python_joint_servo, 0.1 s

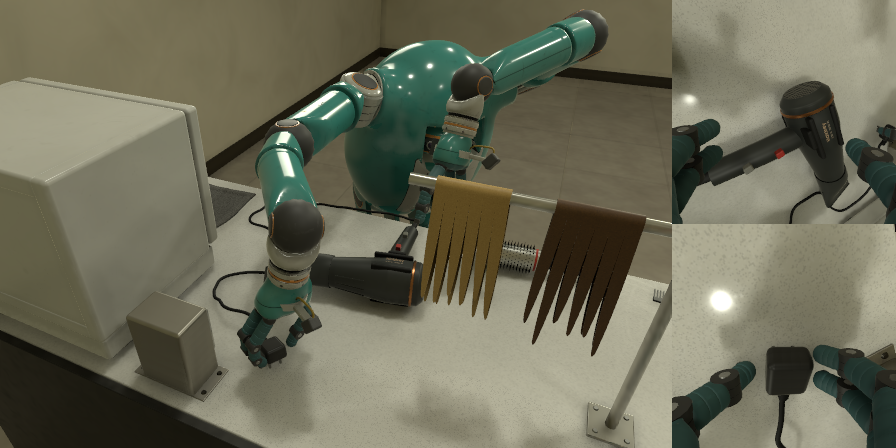R joints 96 72 -64 42 -101 97 -118, 577 -575 40, -8 -17 -98, 33 -94 14, 46, tips 0 -32 145, 12 31 147, -12 31 147. L joints 145 18 -95 75 -67 57 26, 467 -239 146, 24 -34 -91, 45 -79 42, 100, tips 0 59 146, 12 -59 146, -12 -58 147. Torso joints 412. Camera 1127 -672 632, -79 29 -55, 35 94 -1
right.servo_j([1.669, 1.258, -1.113, 0.732, -1.756, 1.692, -2.053])
right.gripper.move(0.046)
right.move_thumb(0.000, -0.032, 0.145)
right.move_index(0.012, 0.031, 0.147)
right.move_middle(-0.012, 0.031, 0.147)
left.servo_j([2.534, 0.310, -1.658, 1.316, -1.174, 0.988, 0.456])
left.gripper.move(0.100)
left.move_thumb(0.000, 0.059, 0.146)
left.move_index(0.012, -0.059, 0.146)
left.move_middle(-0.012, -0.058, 0.147)
torso.move(0.412)

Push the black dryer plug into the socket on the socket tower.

right.servo_j([1.729, 1.159, -1.143, 0.520, -1.787, 1.737, -2.109])
right.gripper.move(0.037)
right.move_thumb(0.000, -0.027, 0.145)
right.move_index(0.012, 0.026, 0.147)
right.move_middle(-0.012, 0.026, 0.147)
left.servo_j([2.534, 0.310, -1.658, 1.317, -1.174, 0.988, 0.457])
left.move_index(0.012, -0.058, 0.146)
left.move_middle(-0.012, -0.059, 0.146)
